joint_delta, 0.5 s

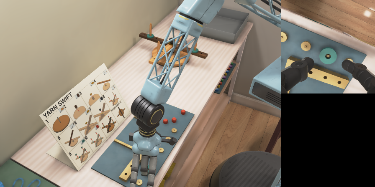R joints -55 53 19 97 -27 34 -37, 310 646 70, 0 0 -100, -59 81 0, 54, tips 0 -40 176, 30 123 159, 0 38 178, -30 124 157. Torso joints 580. Base. Camera -171 1125 1006, 55 -52 -65, -69 -73 -1

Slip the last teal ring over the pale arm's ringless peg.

R490534486490490475508486t500508500i500503497m500492500r500500501 B500500500
